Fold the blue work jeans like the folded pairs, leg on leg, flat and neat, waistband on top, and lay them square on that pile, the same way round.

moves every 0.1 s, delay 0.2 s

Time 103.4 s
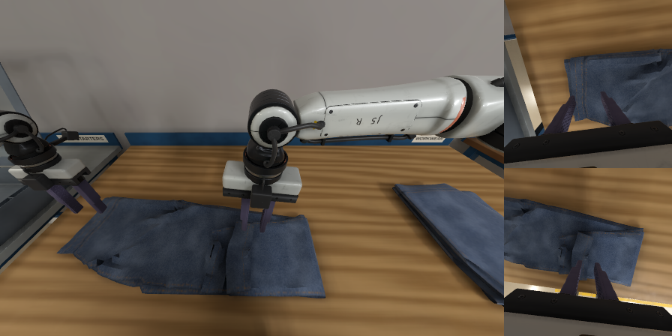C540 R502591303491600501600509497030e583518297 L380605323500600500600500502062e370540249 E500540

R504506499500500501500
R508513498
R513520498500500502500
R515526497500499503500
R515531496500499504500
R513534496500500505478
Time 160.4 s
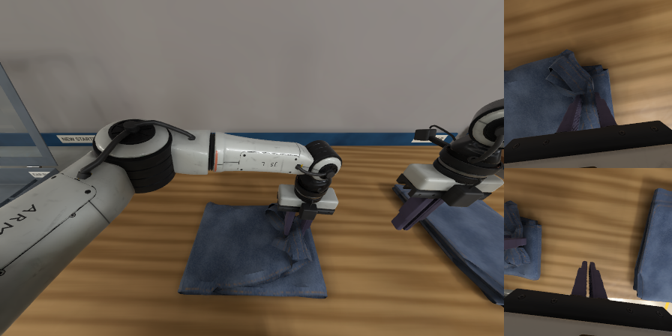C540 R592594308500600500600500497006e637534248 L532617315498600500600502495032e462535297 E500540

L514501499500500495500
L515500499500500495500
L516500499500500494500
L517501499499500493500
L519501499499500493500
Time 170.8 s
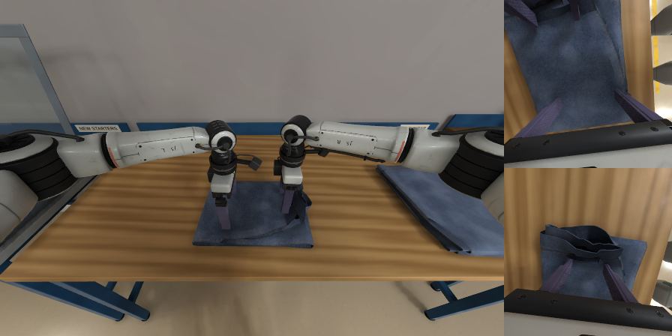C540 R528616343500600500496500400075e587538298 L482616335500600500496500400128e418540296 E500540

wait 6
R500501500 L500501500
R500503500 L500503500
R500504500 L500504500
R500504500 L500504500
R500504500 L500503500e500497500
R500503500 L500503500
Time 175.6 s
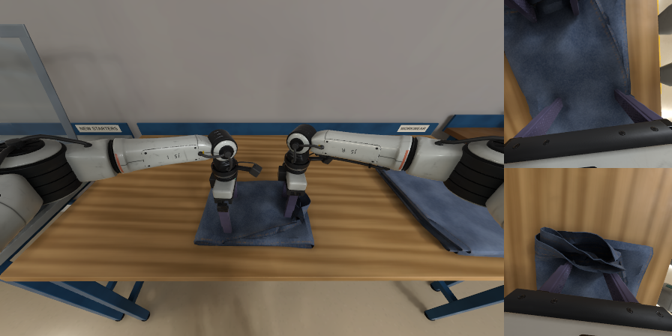C540 R531621343498600500496500400075e591541297 L483621335501600500496500400128e419542297 E500540

R516505500 L497504500
R516505500
R517506500
R517506500
R517505500
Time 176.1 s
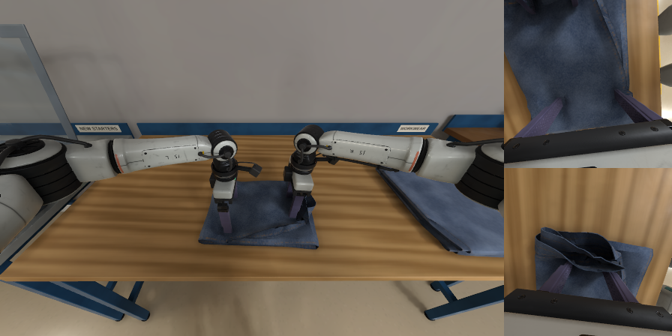C540 R535621343498600500496500400075e594541296 L483622335501600500496500400128e419543297 E500540

R517505500
R517506500
R517506500
R517505499 L498504500
R517505499
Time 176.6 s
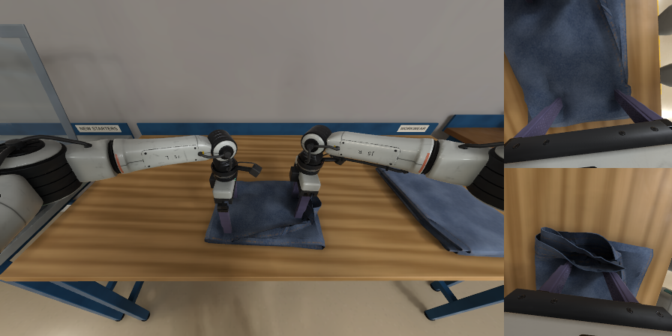C540 R540622343498600500496500400075e597541295 L483622335501600500496500400128e419543297 E500540

R517506500
R516506500
R516506499
R517506499
R517506499
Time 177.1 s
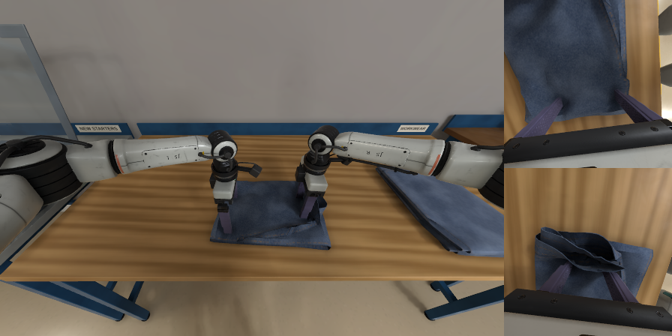C540 R544622342498600500496500400074e601541293 L483622335501600500496500400128e419543297 E500540

R516505499 L498503501
R516506499 L498504501
R516506499 L498503500
R515506499
R513505499
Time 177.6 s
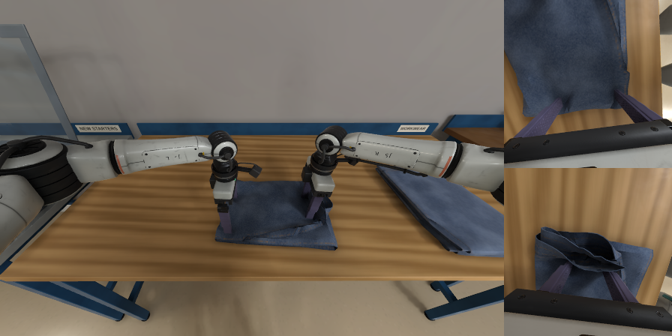C540 R549622342498600501496500400074e604541291 L483622335501600500496500400128e419543297 E500540

L498503500
hold
R508506500
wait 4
R506501499 L498499500
R505496499 L498494500
R504491500 L499488500
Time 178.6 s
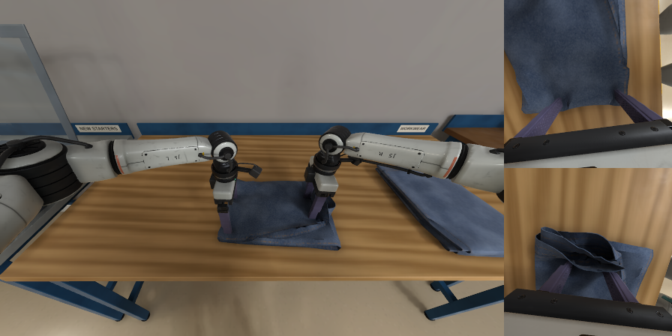C540 R551622342498600500496500400074e605541290 L483622335501600500496500400128e419543297 E500540

R502485500 L500483501
R501480500 L501481501
R501478500 L503482500
R502478500 L513484499
R505480500 L523486498
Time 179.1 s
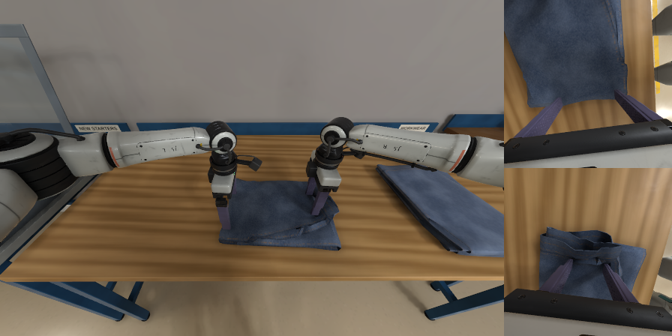C540 R552615342500600500496500400075e605538290 L482615335500600500496500400128e419539296 E500540

R507483500 L527489498
R507487500 L527493499
R506491500 L523496499
R505495500 L517498499
R503498500 L509499499
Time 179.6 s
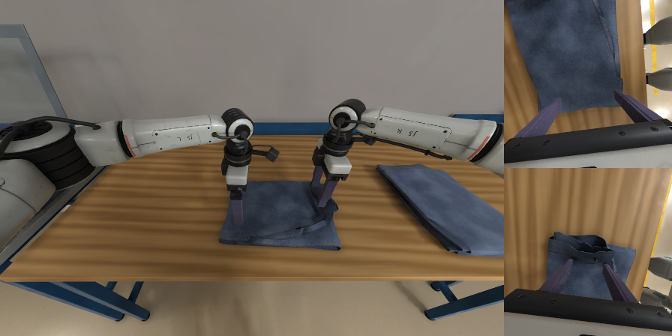C540 R554605342500600500496500400075e607534288 L494608334500600500496500400128e428536299 E500540

L503500500
hold
hold
R496505498500500500475
R492509495
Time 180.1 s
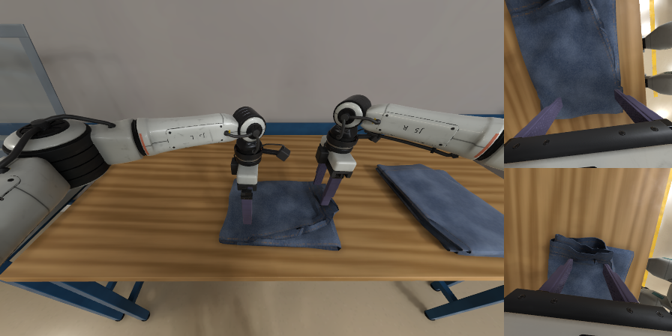C540 R556604342500600500496500400075e608533288 L499608334500600500496500400128e432536299 E500540

R492510495
R495509496
R497508496
R500508497
R504507499
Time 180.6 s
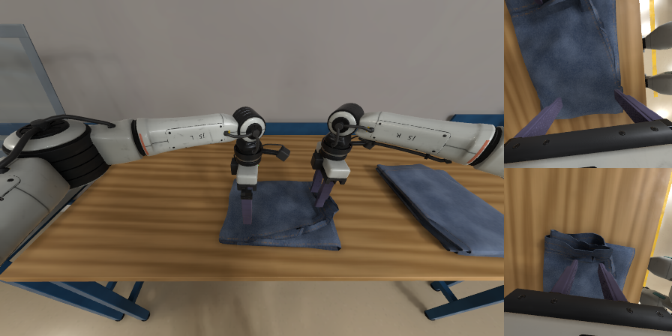C540 R553608340500600500496500400050e607535288 L498608334500600500496500400128e432536299 E500540

R509506500
R515505499
R518505499
R517505499
R515505499
